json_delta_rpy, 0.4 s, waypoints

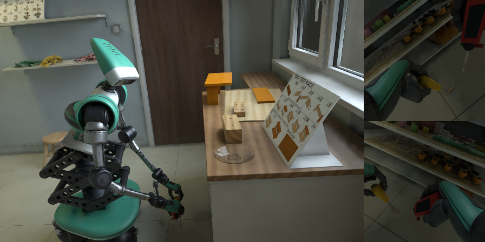R 451 -116 217, 5 39 -92, 100 -2 5, 32, tips -4 21 122, 23 65 124, 7 72 125, -11 77 121, -27 68 109. L 468 56 159, 10 -19 -98, -93 33 -16, 16, tips 15 -30 124, 24 -64 126, 5 -58 124, -10 -43 56, -22 -42 50. Base. Camera 477 -1435 1291, 5 93 -36, 99 -8 -9

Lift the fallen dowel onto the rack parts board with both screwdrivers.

{"right": {"position": {"x": 4.6, "y": 18.8, "z": -22.9}, "grip": 0.18, "thumb": {"thumb_x": 19.0, "thumb_y": 48.6, "thumb_z": -19.7}, "index": {"index_x": -3.1, "index_y": -23.8, "index_z": -10.7}, "middle": {"middle_x": -1.4, "middle_y": -15.1, "middle_z": -6.0}, "ring": {"ring_x": 1.1, "ring_y": -7.7, "ring_z": -1.7}, "little": {"little_x": 0.1, "little_y": 0.4, "little_z": 0.0}}, "left": {"position": {"x": 0.1, "y": -0.2, "z": 0.4}, "grip": 0.01, "thumb": {"thumb_x": 6.9, "thumb_y": -43.0, "thumb_z": -23.0}, "index": {"index_x": -5.2, "index_y": 34.3, "index_z": -18.6}, "middle": {"middle_x": 0.8, "middle_y": 14.3, "middle_z": -7.5}, "ring": {"ring_x": -0.2, "ring_y": -0.3, "ring_z": -0.1}, "little": {"little_x": 0.5, "little_y": 0.4, "little_z": 0.5}}}
